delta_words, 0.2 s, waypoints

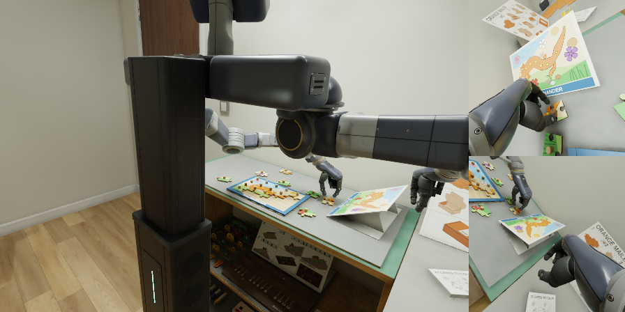R 518 329 612, 1 100 4, 30 -4 95, 12, tips 15 28 125, 15 66 126, 6 44 74, -10 40 66, -21 39 60. L 413 465 930, 4 100 -2, -92 4 38, 12, tips 16 -28 124, 15 -66 126, 7 -44 74, -10 -40 66, -21 -39 60. Base. Camera 518, 1 32 95, 100 -4 0

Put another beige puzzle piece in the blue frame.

R right 0 close 1t500499500i500500500m500499499r500500499l500500499 L left 1 down 10 away 1 close 1t499498500i500503500m500500499r500500500l500500500 B500500500
